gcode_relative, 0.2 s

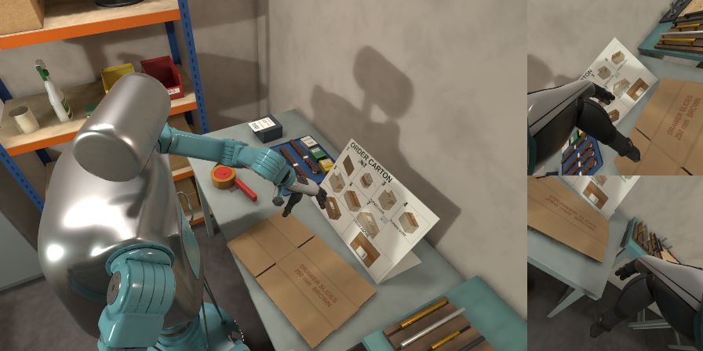R 299 -339 848, 0 0 -100, 100 0 0, 96, tips 15 -12 123, 21 106 124, 4 106 125. L 473 2 1046, 0 0 -100, -100 0 0, 96, tips 15 12 123, 21 -106 124, 4 -106 125. Base. Camera 192 -570 1795, 19 69 -70, 96 -29 -2

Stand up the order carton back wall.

T1 G91 G1 X1.2 Y0.2 Z0.5
T1 M100 (thumb) 0.0 2.0 1.0
T1 M100 (index) 0.0 -2.0 1.0
T1 M100 (middle) 0.0 -2.0 0.0
T2 G91 G1 X-0.3 Y1.1 Z-0.6 A-0.4 B0.3 C0.0 S96.0
T2 M100 (thumb) 0.0 -2.0 1.0
T2 M100 (index) 0.0 2.0 1.0
T2 M100 (middle) 0.0 2.0 0.0
